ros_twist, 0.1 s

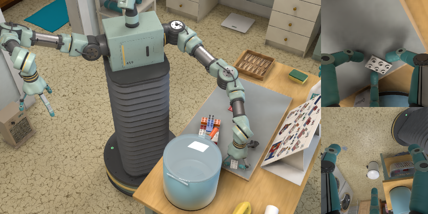R 321 -478 339, 0 0 -100, 0 100 0, 142, tips 0 -82 147, 71 41 147, -71 41 147. L 643 324 13, 0 0 -100, 87 49 0, 48, tips 0 32 132, 27 -16 132, -28 -16 132. Base. Camera 1474 -262 1426, -66 18 -73, 28 96 -1

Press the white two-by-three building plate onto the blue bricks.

right_twist: {linear: {x: 0.000, y: 0.000, z: 0.000}, angular: {x: 0.00, y: 0.00, z: 0.00}}
right_gripper: {position: 0.142}
right_thumb: {thumb_x: 0.000, thumb_y: 0.000, thumb_z: 0.000}
right_index: {index_x: 0.000, index_y: 0.000, index_z: 0.000}
right_middle: {middle_x: 0.000, middle_y: 0.000, middle_z: 0.000}
left_twist: {linear: {x: 0.000, y: 0.000, z: 0.000}, angular: {x: 0.00, y: 0.00, z: 0.00}}
left_gripper: {position: 0.039}
left_thumb: {thumb_x: 0.000, thumb_y: -0.024, thumb_z: 0.000}
left_index: {index_x: -0.021, index_y: 0.010, index_z: -0.001}
left_middle: {middle_x: 0.021, middle_y: 0.015, middle_z: 0.000}
cmd_vel: {linear: {x: 0.000, y: 0.000}, angular: {z: 0.00}}
